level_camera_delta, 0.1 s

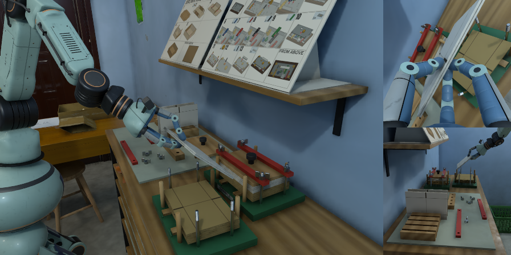R -46 278 649, 81 58 -4, -57 77 -29, 3, tips 0 -14 146, 6 4 146, -6 4 145. Base. Camera 513, -1 35 94, 100 4 0

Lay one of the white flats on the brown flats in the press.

R505508470500507498497t500511495i488493492m512493492 B500500500
